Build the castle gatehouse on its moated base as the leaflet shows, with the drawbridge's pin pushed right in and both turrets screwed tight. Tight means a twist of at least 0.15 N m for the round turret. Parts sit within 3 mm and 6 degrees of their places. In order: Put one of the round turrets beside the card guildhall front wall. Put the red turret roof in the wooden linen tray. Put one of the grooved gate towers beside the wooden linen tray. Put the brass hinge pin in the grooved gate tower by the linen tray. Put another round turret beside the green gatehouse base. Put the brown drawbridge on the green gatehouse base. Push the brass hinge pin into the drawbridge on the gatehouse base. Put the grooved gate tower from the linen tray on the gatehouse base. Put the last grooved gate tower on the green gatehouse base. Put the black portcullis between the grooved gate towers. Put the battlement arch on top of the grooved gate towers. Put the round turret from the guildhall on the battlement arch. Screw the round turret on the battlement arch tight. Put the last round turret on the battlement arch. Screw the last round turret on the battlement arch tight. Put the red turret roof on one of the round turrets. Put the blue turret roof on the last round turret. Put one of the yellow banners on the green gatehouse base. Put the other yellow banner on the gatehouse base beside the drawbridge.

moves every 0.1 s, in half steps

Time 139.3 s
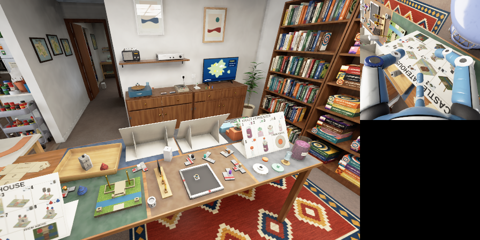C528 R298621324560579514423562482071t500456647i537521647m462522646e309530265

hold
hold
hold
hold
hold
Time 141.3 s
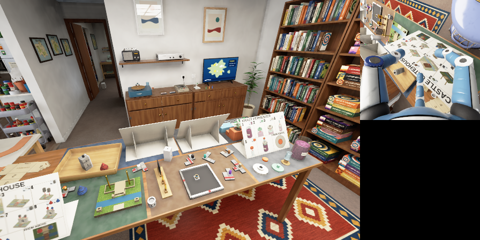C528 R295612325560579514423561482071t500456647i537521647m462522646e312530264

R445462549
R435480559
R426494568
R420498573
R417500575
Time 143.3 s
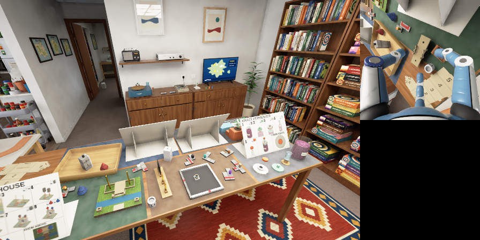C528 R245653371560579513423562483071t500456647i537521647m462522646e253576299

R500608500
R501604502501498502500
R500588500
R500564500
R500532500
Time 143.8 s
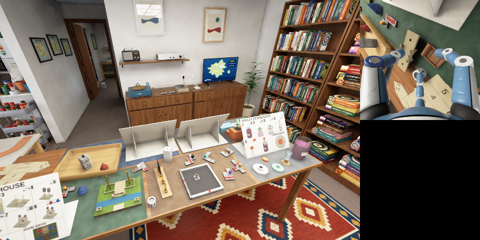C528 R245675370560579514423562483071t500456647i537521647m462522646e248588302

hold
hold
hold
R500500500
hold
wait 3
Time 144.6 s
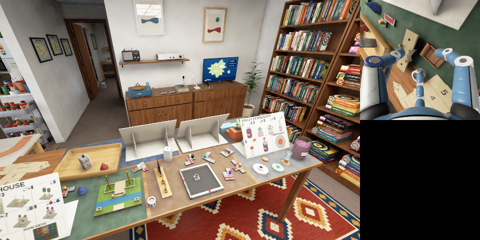C528 R245675370560579514423561483071t500456647i537521647m462522646e248588302

R506518501
R511538502
R514548502
R514548502
R513542500498500501500
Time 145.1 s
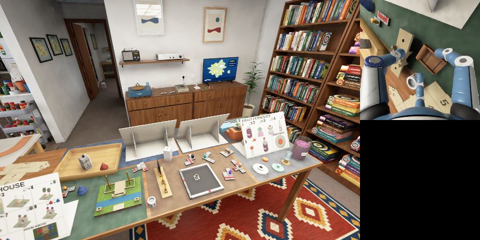C528 R248686371560579513423561483071t500456647i537521647m462522646e248592304

R511536502
R508528501
R508522501
R507518502
R506516501
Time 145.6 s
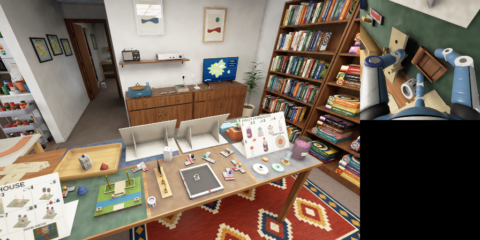C528 R250692371560579513423561482071t500456647i537521647m462522646e248596306

R503510500
hold
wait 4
Ri495497502m505497502
Ri496498502m504497502
Ri496498502m504497502
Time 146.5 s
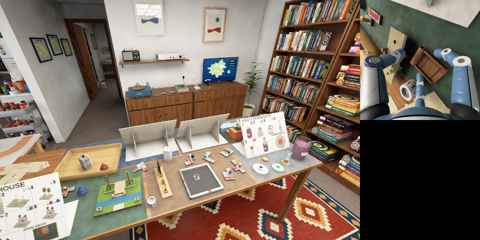C528 R250693371559579513423561482067t500456647i535520648m465520648e248597306

Ri495498502m504497502
Ri495497502m505498502
Rm505498502
Ri495498501m505498501
Ri495498501m505498501
Ri494499501m506499501
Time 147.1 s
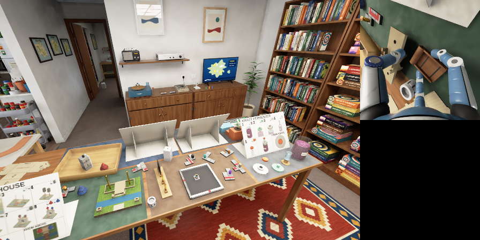C528 R250693371559579513423561482060t500456647i531517651m468517651e248597306

Ri494500501m506500501
Ri492500500m509500500
R503502500
R503498500
R503482500504504502500
R502458499510508503500e497468482
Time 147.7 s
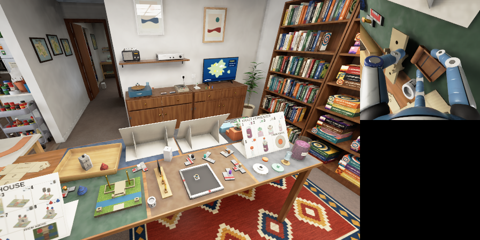C528 R250690371559580514422560485060t500456647i531517653m469518653e248595306

R500422497519520508500e500442470
R500396497530530513500
R502384499534536515500
R502382499532538516500
R502384499532540516500
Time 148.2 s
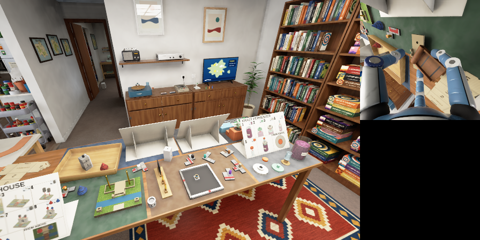C528 R250663371553583519416549523060t500456647i531517653m469518653e250577296

R502384499532540516500
R502384499532540516500
R502384499530540517500e519450463
R502384499530540520500
R502384499530540520500
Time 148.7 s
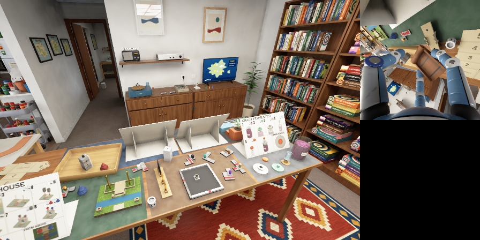C528 R250633371547585524426523563060t500456647i531517653m469518653e256561287

R506390498529540518500
R512396499527540520500
R530412500527540520500
R550432503526540521500
R574456505526540521500
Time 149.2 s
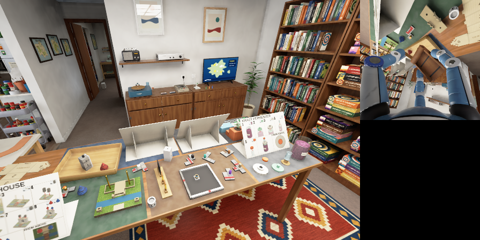C528 R258610372540587529452493588060t500456647i531517653m469518653e265550280

R594476504526540521500e541460469
R608490504524540522500e545462471
R612498503524540525500e549464475
R616500505522540523500e553466480
R616500505521542524500
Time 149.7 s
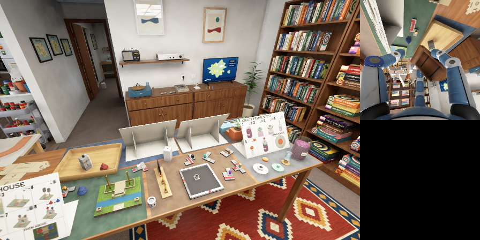C528 R286608373533588534491467594060t500456647i531517653m469518653e278540273

R616500505521542524500
R616500505521540524500
R615500503519540526500
R615500503519542526500
R615500506518542527500
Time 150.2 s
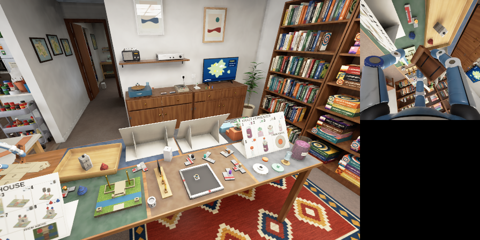C528 R316608375525589538535455582060t500456647i531517653m469518653e292534272

R616500505518542527500e541492511
R616500505518542527500e538494514
R614500504516542528500e537496522
R615500506515540529500e533500530
R615500506515540529500
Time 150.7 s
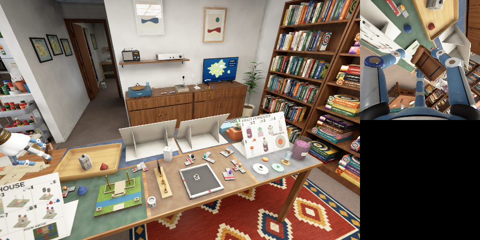C528 R346608377517589543573460555060t500456647i531517653m469518653e303533277

R615500506515542529500
R616498505515542529500
R618498506512540529500
R616498505512540529500
R616500505511542532500
